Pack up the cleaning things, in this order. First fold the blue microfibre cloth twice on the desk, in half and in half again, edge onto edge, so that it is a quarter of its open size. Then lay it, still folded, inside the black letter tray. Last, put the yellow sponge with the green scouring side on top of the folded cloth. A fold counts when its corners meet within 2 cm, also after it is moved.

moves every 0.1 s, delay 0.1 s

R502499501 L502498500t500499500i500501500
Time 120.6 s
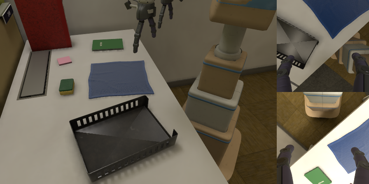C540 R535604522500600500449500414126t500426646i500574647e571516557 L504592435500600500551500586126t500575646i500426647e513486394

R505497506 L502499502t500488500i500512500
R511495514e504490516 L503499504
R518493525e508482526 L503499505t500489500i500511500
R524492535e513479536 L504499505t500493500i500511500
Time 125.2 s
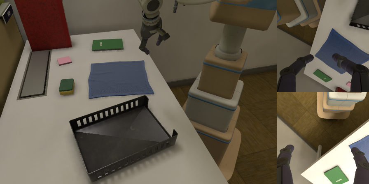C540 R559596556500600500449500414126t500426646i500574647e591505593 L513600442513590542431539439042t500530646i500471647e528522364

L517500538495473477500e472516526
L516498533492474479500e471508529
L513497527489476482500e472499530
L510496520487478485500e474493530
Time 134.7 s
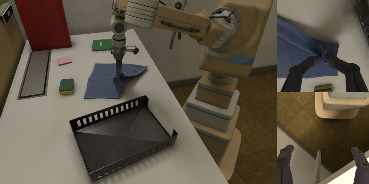C540 R559651556500600500449500414126t500426646i500574647e589570596 L474641454494600501492501400001t500511644i500493643e501554408

L490500498500506503500
hold
hold
L502498500500500501500
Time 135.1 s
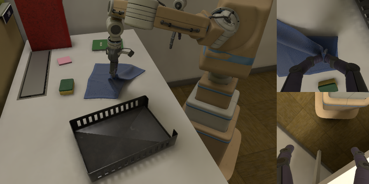C540 R559651556500600500449500414126t500426646i500574647e589570596 L469641453491600502484501401001t500511644i500493643e501554407

L502498500
hold
hold
hold
L496502497499507498500
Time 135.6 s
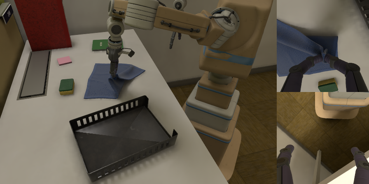C540 R559651556500600500449500414126t500426646i500574647e589570596 L470641453490600502484501401001t500511644i500493643e501554407

L490506493498514496500
L487509491498518495500
L487510490498518496500
L486512491498515497500
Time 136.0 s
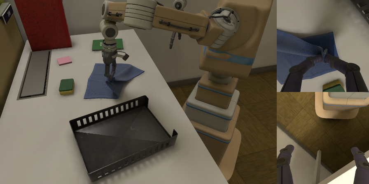C540 R559651556500600500449500414126t500426646i500574647e589570596 L465645450497600501466500406001t500511644i500493643e500556409

L486515491499510498500
L484521491499505499500e493520512
L484525491500502500500e493525510
L487527491e494525508
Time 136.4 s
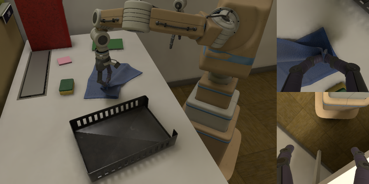C540 R559651556500600500449500414126t500426646i500574647e589570596 L458653447500600500454500411001t500511644i500494643e498560414

L491523494i500528483e495521507
L497512497t500486493i500518490
L500504499t500503499i500498500
Lt500514501i500482503
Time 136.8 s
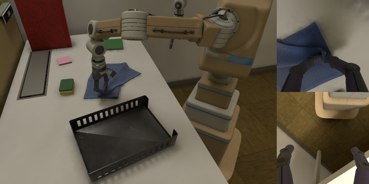C540 R559651556500600500449500414126t500426646i500574647e589570597 L455661444500600500454500411001t500511644i500493643e496568416

Lt500516502i500479504
Lt500514502i500481503
Lt500505501i500492501
Li500498500
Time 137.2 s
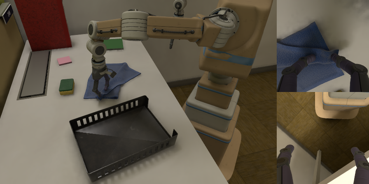C540 R559651556500600500449500414126t500426646i500574647e589570597 L455661444500600500454500411036t500527646i500474647e496569416

L502496500
L502485501
L502474502
L506468505500502500500
